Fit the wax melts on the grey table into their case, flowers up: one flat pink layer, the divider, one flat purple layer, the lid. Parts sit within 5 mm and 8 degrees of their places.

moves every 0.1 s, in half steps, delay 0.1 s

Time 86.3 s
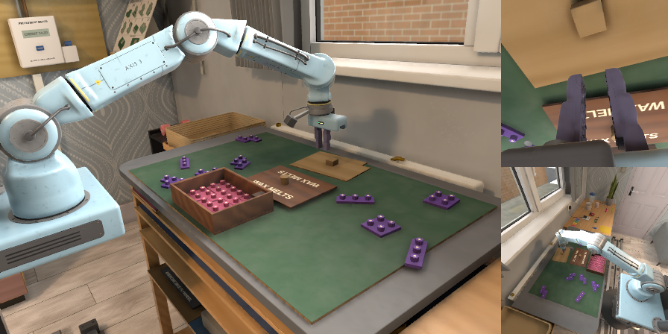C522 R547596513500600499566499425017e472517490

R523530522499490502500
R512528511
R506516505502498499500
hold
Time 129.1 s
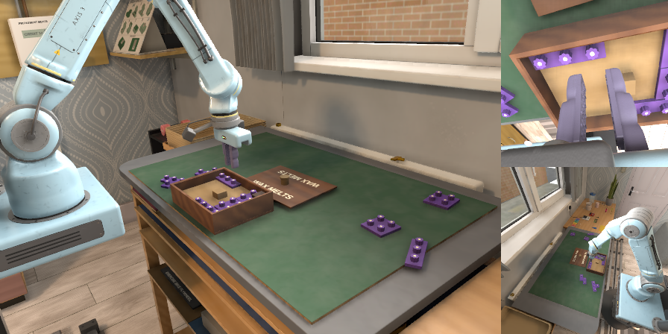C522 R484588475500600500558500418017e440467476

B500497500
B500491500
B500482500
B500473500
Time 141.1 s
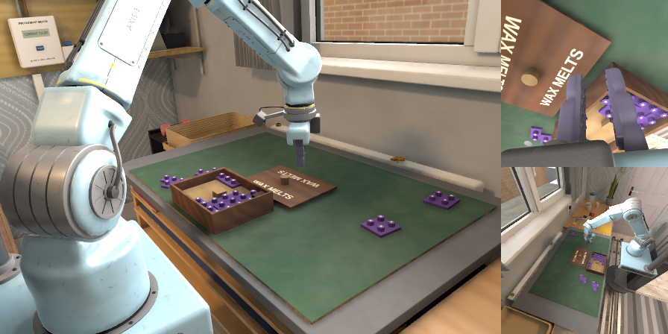C522 R534581453499600500485499401017e475479430

R598510487
R598510487499498498500
R600512486499498498500
R598516487e570554497
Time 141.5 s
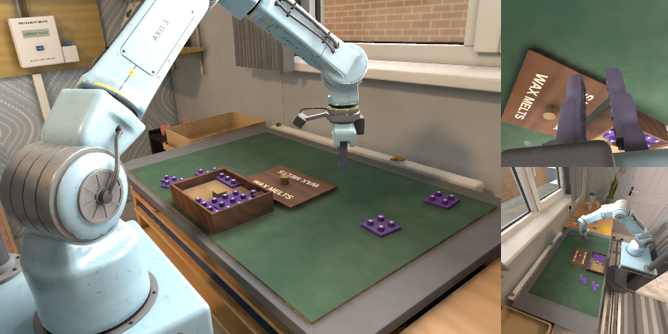C522 R553583451500600499487499401017e491488430

R598520487500498500500e572558495
R598522487500496500500e573560486
R598522485e574566484
R598526485502498499500
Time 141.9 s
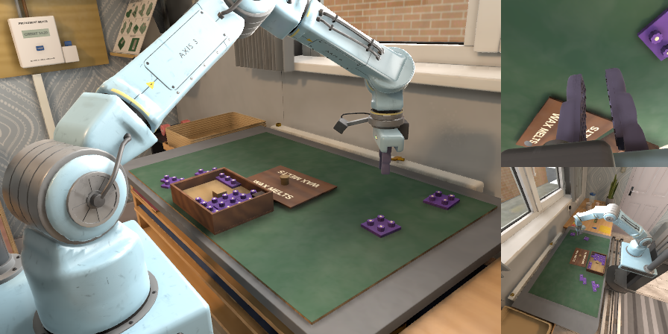C522 R577588448499600499489498401017e507502427

R595530488501498498500
R590536487499498498500
R579540491500498500500
R558540493502498499500
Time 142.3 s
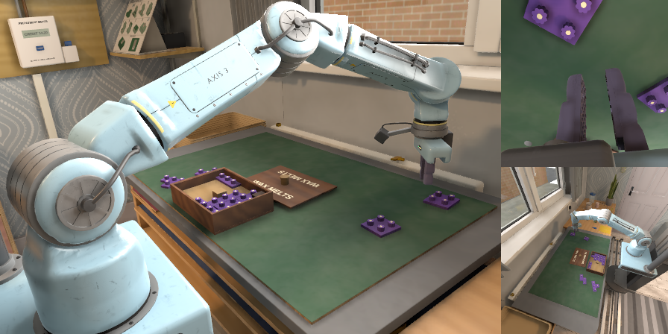C522 R595595446499600498491498400017e523521421

R532534496
R511522501
R502510501
hold
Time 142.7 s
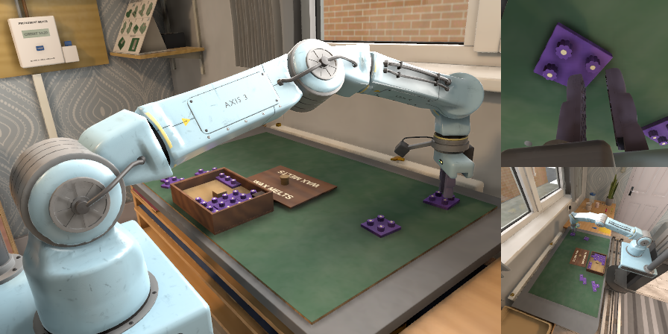C522 R601601445499600499492499400017e527528418

hold
hold
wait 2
R499500502
hold
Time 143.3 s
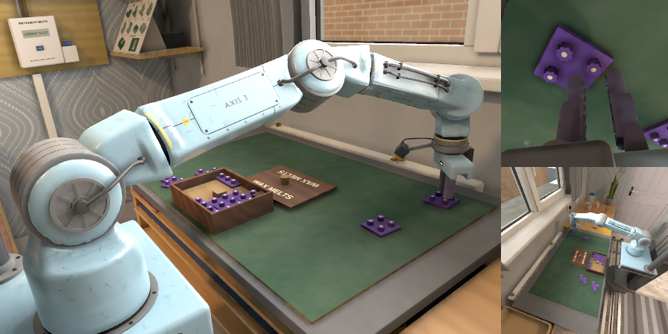C522 R601601445500600499492499400017e527528418

hold
hold
R502510499
R502520499498500501500
R500524500
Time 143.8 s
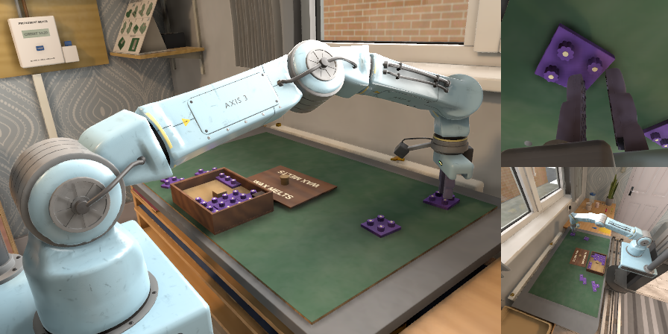C522 R601603445500600499492499400017e527530418

R500518500
R500508500
hold
hold
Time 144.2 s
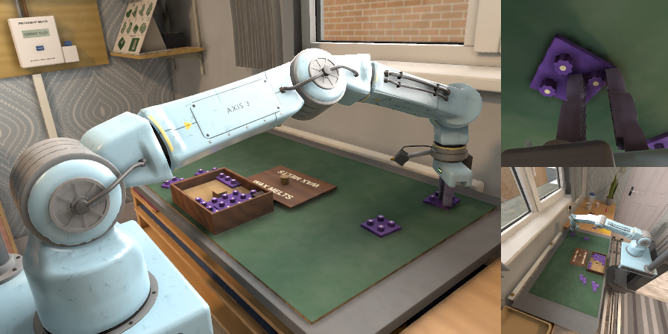C522 R601606445499600498492498400017e528531419

R500500500500500500493
hold
hold
hold
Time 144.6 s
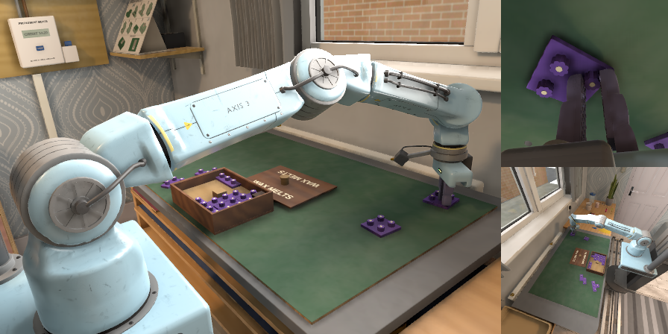C522 R601606445499600498492498400012e528531419

R500498500
R494484502500498500497
R487468504500494500500
R463456509500488500500
R440454514500480500500
